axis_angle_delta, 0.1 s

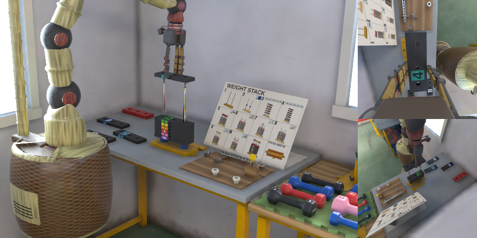R 474 -179 1061, -9 0 -100, -99 6 9, 56. Base. Camera -1257 -1561 1562, 75 58 -30, 62 -79 1

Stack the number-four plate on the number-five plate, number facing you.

position: 0.0 0.0 0.4; rotation: -1.00 -0.09 0.01 0.2; gripper: 4.6
base: 0.0 0.0 0.0
